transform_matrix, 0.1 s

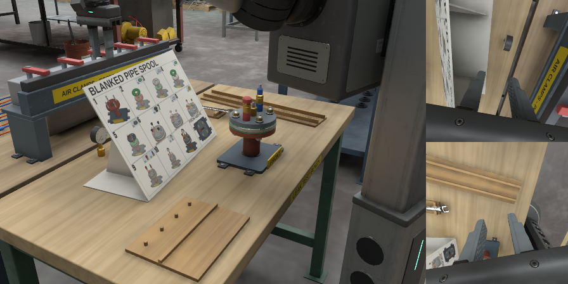R 426 -329 318, 0 0 -100, -75 -66 0, 32. L 581 315 298, -1 0 -100, 94 35 -1, 35. Base. Camera -416 785 541, 69 -59 -42, -65 -76 0
right matrix: 0.659 -0.752 0.000 0.426 -0.752 -0.659 0.001 -0.329 -0.001 -0.001 -1.000 0.318; gripper: 0.032
left matrix: -0.346 0.938 -0.006 0.581 0.938 0.346 -0.005 0.315 -0.002 -0.007 -1.000 0.298; gripper: 0.035
base: 0.000 0.000 0.000

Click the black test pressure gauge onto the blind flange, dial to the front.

right matrix: 0.659 -0.752 0.000 0.426 -0.752 -0.659 0.001 -0.330 -0.001 0.000 -1.000 0.318
left matrix: -0.368 0.930 0.000 0.599 0.930 0.368 0.000 0.336 0.000 0.000 -1.000 0.269
